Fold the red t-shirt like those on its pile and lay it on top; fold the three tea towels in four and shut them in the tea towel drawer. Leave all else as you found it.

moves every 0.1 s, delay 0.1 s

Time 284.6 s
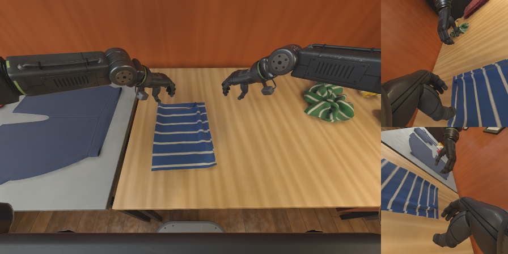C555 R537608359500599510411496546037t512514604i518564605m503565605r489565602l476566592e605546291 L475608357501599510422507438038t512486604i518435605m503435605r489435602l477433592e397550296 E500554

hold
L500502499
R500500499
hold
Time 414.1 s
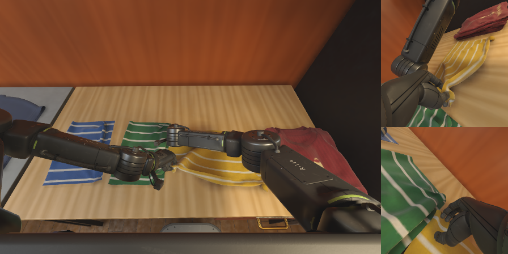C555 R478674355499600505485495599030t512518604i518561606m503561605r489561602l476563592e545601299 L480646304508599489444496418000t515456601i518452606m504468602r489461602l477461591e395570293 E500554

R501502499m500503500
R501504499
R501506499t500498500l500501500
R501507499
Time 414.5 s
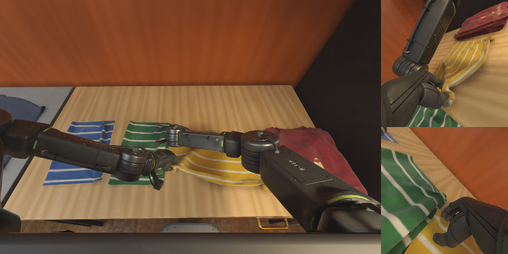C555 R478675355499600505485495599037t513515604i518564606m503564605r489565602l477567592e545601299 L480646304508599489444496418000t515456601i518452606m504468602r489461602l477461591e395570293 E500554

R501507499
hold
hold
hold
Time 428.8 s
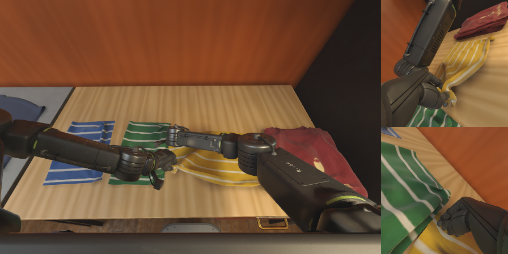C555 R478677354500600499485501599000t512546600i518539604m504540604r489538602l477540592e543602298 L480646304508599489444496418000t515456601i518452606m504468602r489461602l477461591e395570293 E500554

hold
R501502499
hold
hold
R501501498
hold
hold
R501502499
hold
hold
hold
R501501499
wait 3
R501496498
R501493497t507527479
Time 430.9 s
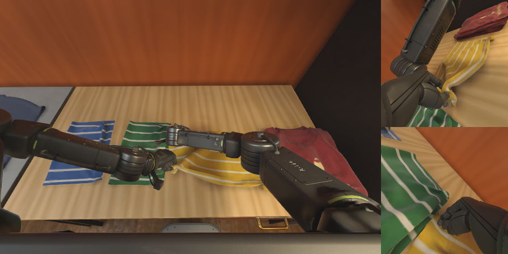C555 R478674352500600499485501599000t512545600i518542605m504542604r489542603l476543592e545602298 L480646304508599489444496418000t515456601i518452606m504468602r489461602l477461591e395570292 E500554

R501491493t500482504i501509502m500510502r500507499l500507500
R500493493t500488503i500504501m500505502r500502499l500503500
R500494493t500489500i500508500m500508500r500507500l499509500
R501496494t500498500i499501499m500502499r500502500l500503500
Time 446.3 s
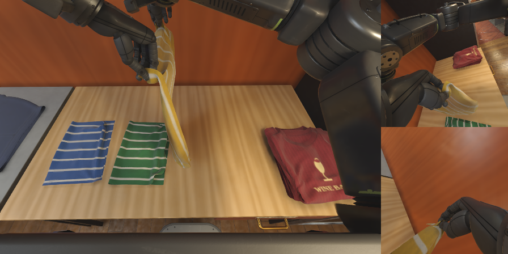C555 R477554373500594534457469585000t512539601i518546605m508548606r490541602l477543592e557535311 L477553313500599486416492446000t514455600i517451606m504468602r489462602l477461591e391518275 E500554

hold
hold
hold
hold
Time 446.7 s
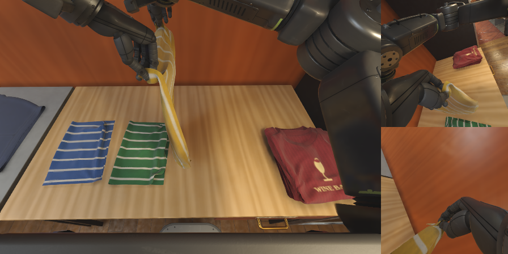C555 R477554373500594534457469585000t512539601i518546605m508548606r490541602l477543592e557535311 L477553313500599486416492446000t514455600i517451606m504468602r489462602l477461591e391518275 E500554

hold
hold
hold
hold
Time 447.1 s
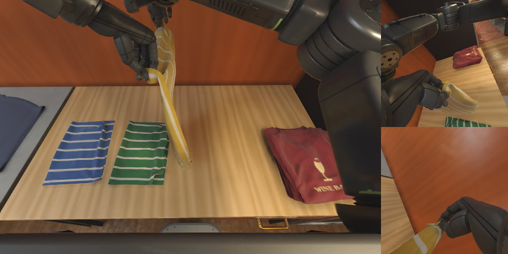C555 R477554373500594534457469585000t512539601i518546605m508548606r490541602l477543592e557535311 L477553313500599486416492446000t514455600i517451606m504468602r489462602l477461591e391518275 E500554

hold
hold
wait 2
L501501497500502500500
L502501498500503501500
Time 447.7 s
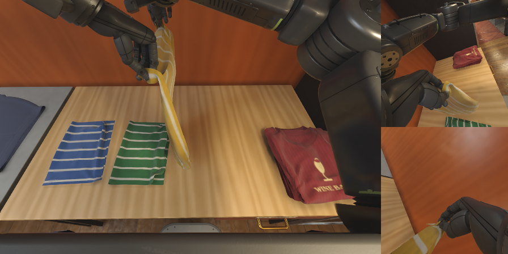C555 R477554373500594534457469585000t512539601i518546605m508548606r490541602l477543592e557535311 L477553313500599486416492446000t514455600i517451606m504468602r489462602l477461591e391518275 E500554

R502502502 L502502498501505501500
R503502502500501500500 L503502498502507501500
R504502502500502500500 L503502498504510501500
R504502502501502501500 L503502498505513501500
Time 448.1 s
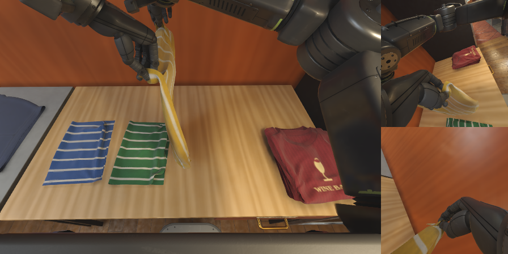C555 R477554373500594534457470585000t512539601i518546605m508548606r490541602l477543592e557535311 L477553314499599487414493450000t514455600i517451606m504468602r489462602l477461591e391518275 E500554

R504502502501503501500 L504502498506515501500
R505502502501503501500 L504502498507517502500
R505502502500503501500 L504502499508518502500
R505502502500503501500 L504503499508519502500e503503507
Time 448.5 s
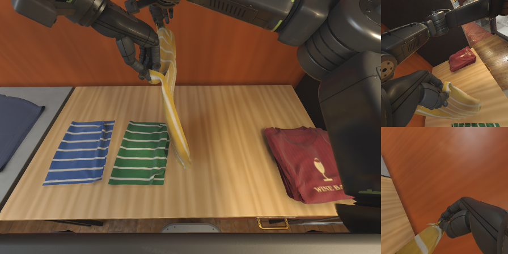C555 R478554373500594534459469586000t512539601i518546605m508548606r490541602l477543592e557536311 L478553314497600494407495463000t514455600i517451606m504468602r489462602l477461591e391520277 E500554

R505502502500503501500 L504503499508519502500
R505502502500503501500 L504503499508519502500m501506496
R505502502501503501500e501499500 L504503499508518502500
R505503502501503501500e501496499 L504503499508518502500
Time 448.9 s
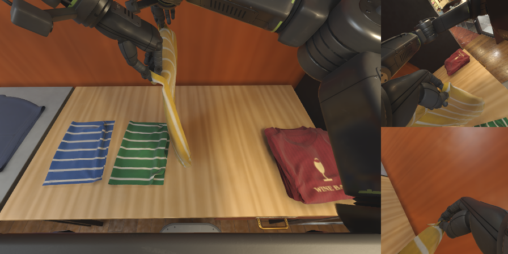C555 R479555374500594534462469587000t512539601i518546605m508548606r490541602l477543592e557536311 L478554315495600504402496482000t514455600i518451606m504468602r489462602l477461591e392521279 E500554

R505502502501503501500e502494498 L504502499508519502500
R504502502500503501500e500494498 L504503499508519502500
R504502502500503501500e499496499 L504502499508519501500
R504502502500503501500 L504503499508518501500
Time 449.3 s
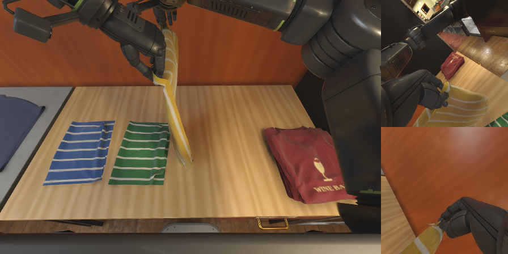C555 R480555374500594534465468588000t512539601i518546605m508548606r490541602l477543592e558534310 L479555315495599515400495501000t514455600i518451606m504468602r489462602l477461591e393522281 E500554

R505502502500503501500 L504503499507518502500
R505502502501503501500 L503502499507516502500
L503502499506514502500
R504501501500502501500 L503502498505512501500
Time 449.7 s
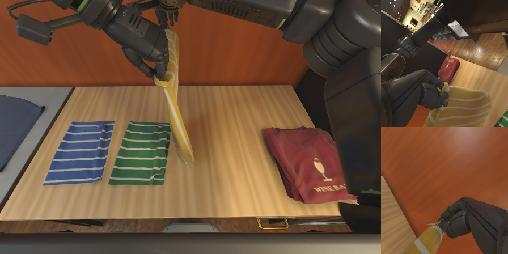C555 R480556375500594534468468589000t512539601i518546605m508548606r490541602l477543592e558533310 L480555316498597524402493520000t514455600i518452606m504468602r489462602l477461591e393524283 E500554

L502502498503509501500
L501502498502506501500
L501501499
hold
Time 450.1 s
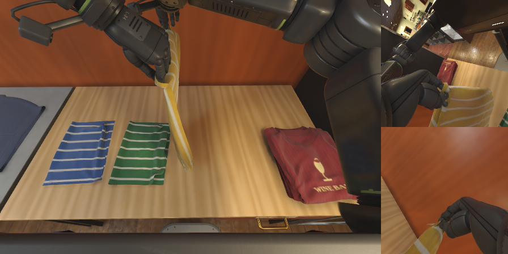C555 R481556375500594534470468590000t512539601i518546605m508548606r490541602l477543592e558533310 L481555316500596529405491530000t514455600i518452606m504468602r489462602l477461591e394525284 E500554

hold
hold
hold
hold
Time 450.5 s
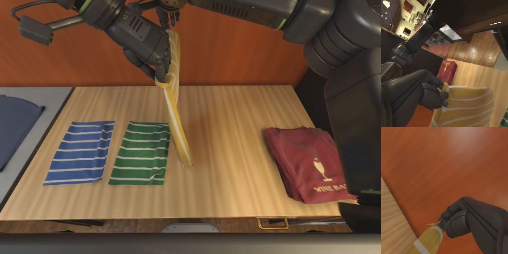C555 R481556375500594534470468590000t512539601i518546605m508548606r490541602l477543592e558533310 L481555316500596529405491531000t514455600i518452606m504468602r489462602l477461591e394525284 E500554

hold
hold
hold
hold
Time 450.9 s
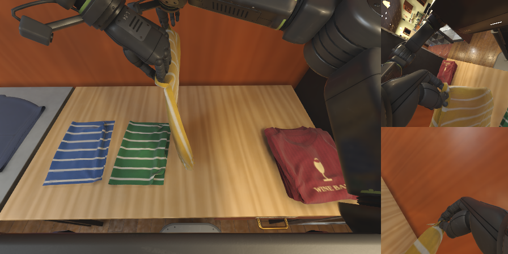C555 R481556375500594534470468590000t512539601i518546605m508548606r490541602l477543592e558533310 L481555316500596529405491531000t514455600i518452606m504468602r489462602l477461591e394525284 E500554

hold
hold
hold
hold
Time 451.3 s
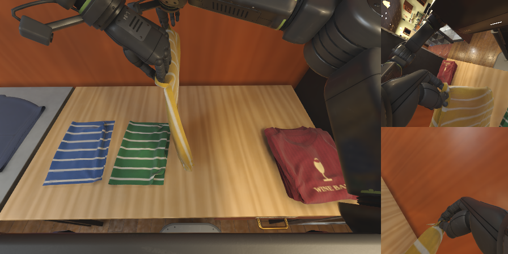C555 R481556375500594534470468590000t512539601i518546605m508548606r490541602l477543592e558533310 L481555316500596529405491531000t514455600i518452606m504468602r489462602l477461591e394525284 E500554

R504501500501502501500 L500501498
R508501500501503501500 L499501499
R516501500501506502500e511496497 L496500499
R523500500500508503500e514490495 L494500501
R530500498500511504500e519485492 L492500502
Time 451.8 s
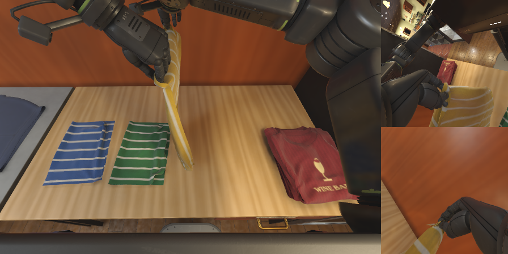C555 R483556375500594534472467590000t512539601i518546605m508548606r490541602l477543592e560533310 L480555316500596529405491531000t514455600i518452606m504468602r489462602l477461591e393525284 E500554

R534500497500513505500e522483490 L491500504
R537500495500514506500e523481488 L490500506
R538500493500514506500e523481487 L490500507
R538500491500515505500e522481486 L490500509
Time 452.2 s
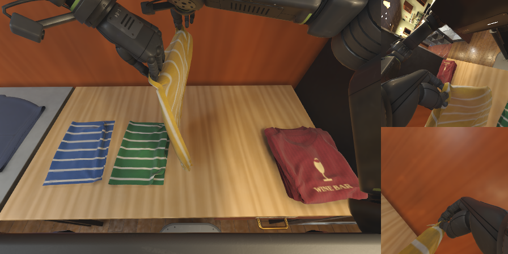C555 R492556374500594535486466593000t512540601i518546605m508548606r490541602l477543592e566528307 L477555318500596529405491531000t514455600i518452606m504468602r489462602l477461591e392526283 E500554

R537500490500515505500e520481485 L491500511
R536500488500515505500e518480484 L492501512
R535500487500515505500e516480483 L493500514
R532500487500514505500e514480483 L494500514
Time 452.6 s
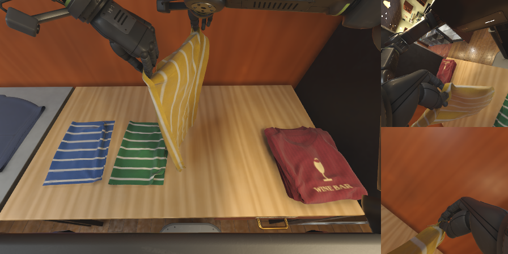C555 R503556371500594535502465594000t512540601i518546605m508548606r490541602l477543592e573521302 L474555321500596529405491531000t514455600i518452606m504468602r489462602l477461591e391528283 E500554

R528500487500512505500e511481484 L495499513
R521500489500509504500e506484487 L497499510
R515500492500507502500e503487490 L499499506
R509499495 L500500503501500500500
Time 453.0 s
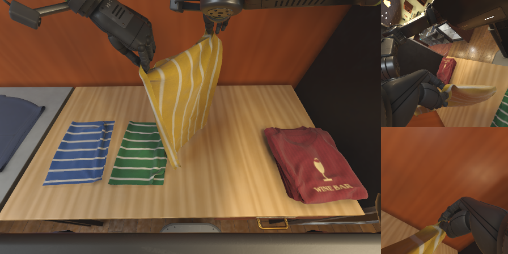C555 R512556368499594535517465592000t512540601i518546605m508548606r490541602l477543592e577515297 L472555326500596529405491531000t514455600i518452606m504467602r489462602l477461591e392528284 E500554

hold
hold
hold
hold
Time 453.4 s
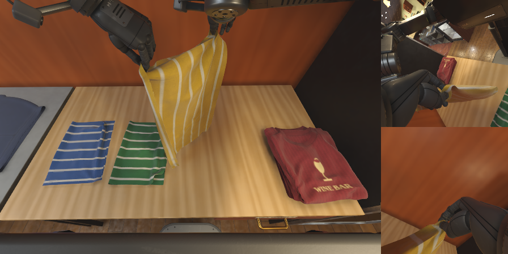C555 R514556367500594535520466592000t512540601i518546605m508548606r490541602l477543592e577513295 L472555327500596529405490531000t514455600i518452606m504467602r489462602l477461591e392528284 E500554

hold
hold
hold
L501499498
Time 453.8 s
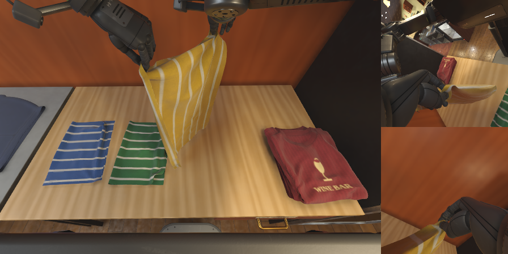C555 R514556367500594535520466592000t512540601i518546605m508548606r490541602l477543592e577513295 L472555327500596529405490531000t514455600i518452606m504467602r489462602l477461591e392528284 E500554

hold
hold
R501500498
hold
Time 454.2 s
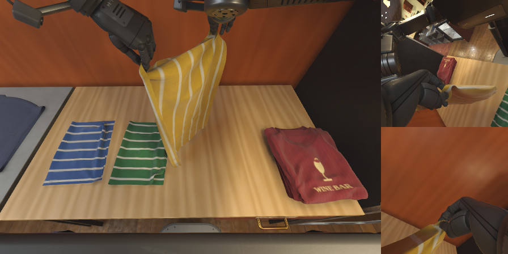C555 R514556367500594535520466592000t512540601i518546605m508548606r490541602l477543592e577513295 L472555327500596529405490531000t514455600i518452606m504467602r489462602l477461591e392528284 E500554

hold
hold
hold
hold
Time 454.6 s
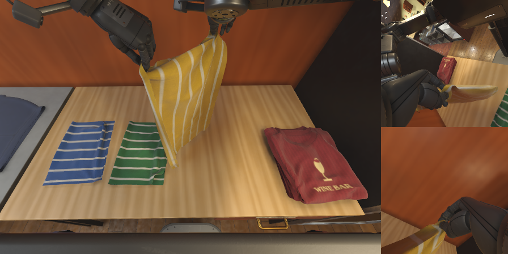C555 R514556366500594535520466592000t512540601i518546605m508548606r490541602l477543592e577513295 L472555327500596529405490531000t514455600i518452606m504467602r489462602l477461591e392528284 E500554

hold
hold
hold
hold
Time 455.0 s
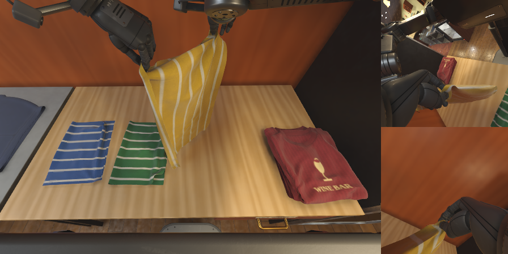C555 R514556366500594535520466592000t512540601i518546605m508548606r490541602l477543592e577513295 L472555327500596529405490531000t514455600i518452606m504467602r489462602l477461591e392528284 E500554

hold
hold
hold
hold
hold
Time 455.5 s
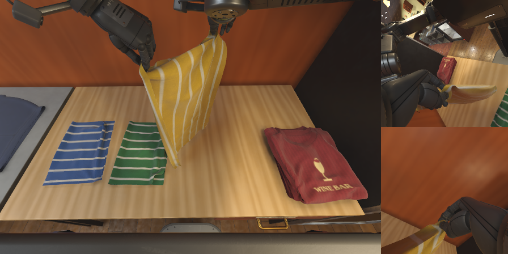C555 R514556366500594535520466592000t512540601i518546605m508548606r490541602l477543592e577513295 L472555327500596529405490531000t514455600i518452606m504467602r489462602l477461591e392528284 E500554

hold
hold
hold
hold
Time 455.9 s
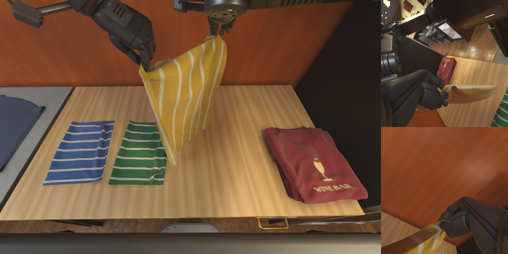C555 R514556366500594535520466592000t512540601i518546605m508548606r490541602l477543592e577513295 L472555327500596529405490531000t514455600i518452606m504467602r489462602l477461591e392528284 E500554

hold
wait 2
R498499500500498500500e496498500 L501499496500502501500
R494499502500496499500e493496500 L502499493501504502500
R486498505500492497500 L504499489501508503500
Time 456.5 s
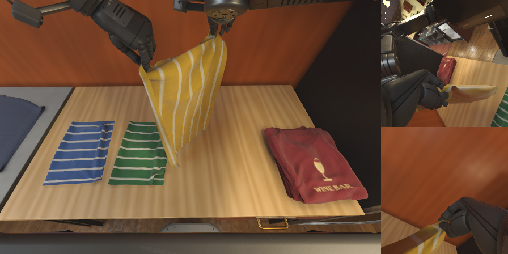C555 R514556367500594535519466592000t512540601i518546605m508548606r490541602l477543592e577513295 L472555327500596529406490532000t514455600i518452606m504467602r489462602l477461591e392528284 E500554

R480498507500488496500 L506499484501512504500
R472497508500485495500 L508499481501516505500
R468497508500482494500 L510499480501518506500e511492507
R465497507500481493500 L512499481501519507500e513487506
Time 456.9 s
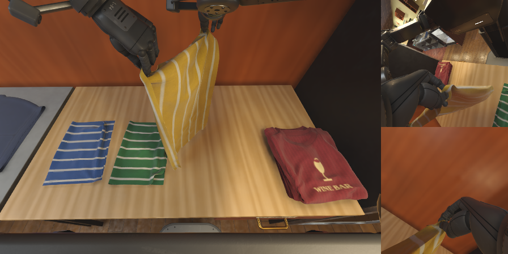C555 R507556369500594535506465594000t512540601i518546605m508548606r490541602l477543592e574512296 L474555322500595531411485544000t513455600i518452606m504467602r489462602l477461591e393528285 E500554

R464497505500480493500 L513498482501519507500e516482505
R463497503500480493500 L513499484502520507500e517480504
R463497502500481493500 L514498485502519506500e519480504
R463497500501481494500 L514498488501519506500e519483506
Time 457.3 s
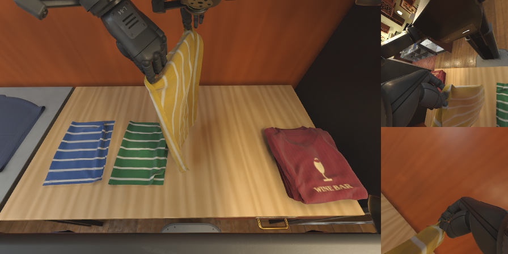C555 R495555371500594534483467593000t512540601i518546605m508548606r490541602l477543592e568513299 L478555317499594533424478561000t513455600i518452606m504467602r489462602l477461591e398523287 E500554

R465498498501483494500 L513498490501517506500e520484506
R473498498501486496500 L511499493501514505500e517486504
R481498497500490497500 L508499494501510503500e512489501
hold
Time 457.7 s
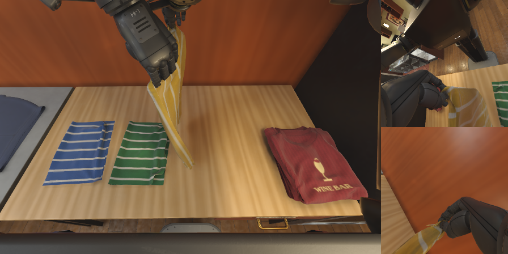C555 R485555371500594534465468588000t511540601i518546605m508549606r490541602l477543592e561514301 L482554315500594534438473573000t513455600i518452606m504467602r489462602l477461591e404517288 E500554

hold
R498499498
hold
hold
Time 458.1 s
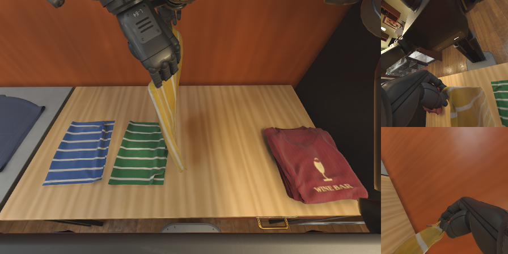C555 R483554371500594534461469587000t511540601i518546605m508549606r490541602l477543592e560514301 L482554314500594534440473575000t513455600i518452606m504467602r489462602l477461591e405515288 E500554

hold
hold
hold
hold
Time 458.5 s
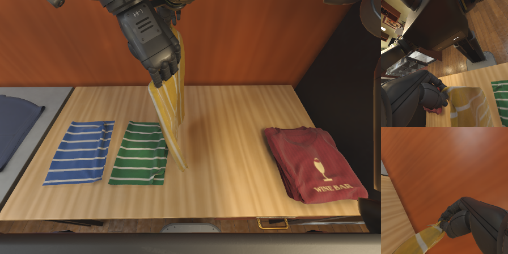C555 R482554371500594534461469587000t511540601i518546605m508549606r490541602l477543592e560514301 L482554314500594534440473575000t513455600i518452606m504467602r489462602l477461591e405515288 E500554

hold
hold
hold
hold
